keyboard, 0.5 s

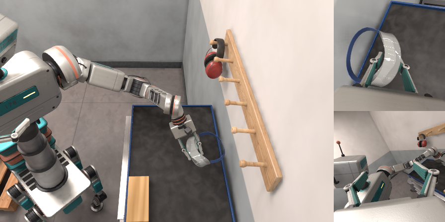R -435 571 513, 35 7 93, 89 30 -35, 144. L 165 1032 676, 42 84 -35, -90 35 -25, 47. Camera 1133, 3 74 67, 100 -4 0

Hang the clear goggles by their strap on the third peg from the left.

L> a8 r53 w21 i3 e2 l20 x9
